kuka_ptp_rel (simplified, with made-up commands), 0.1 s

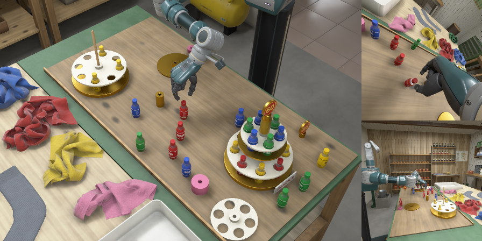R joints 81 13 -81 85 -137 97 -90, 621 40 122, 0 0 -100, 91 -41 0, 19, tips 15 23 125, 15 71 125, 7 43 74, -10 40 66, -22 39 59. Torso joints 618. Base. Camera 1490 715 1193, -53 -42 -74, -62 78 0

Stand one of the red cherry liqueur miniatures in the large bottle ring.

PTP_REL {A1 -0.26, A2 -0.04, A3 -0.23, A4 -0.17, A5 -0.21, A6 -0.33, A7 0.11}
GRIP(19.4)
